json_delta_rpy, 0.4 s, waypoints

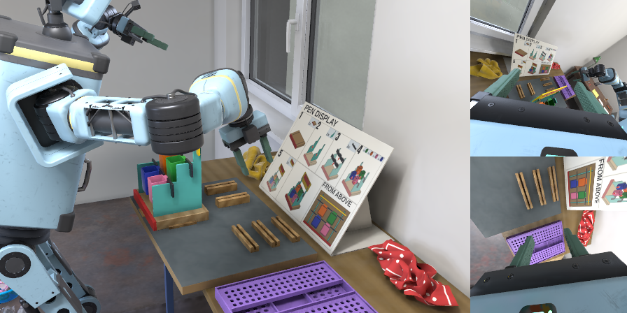R 472 -323 293, 33 -6 -94, 94 2 33, 60. L 391 250 505, 65 -69 -31, -57 -72 40, 110. Base. Camera -66 -1401 804, 38 85 -38, 92 -40 1

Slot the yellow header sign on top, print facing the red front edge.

{"done": true}
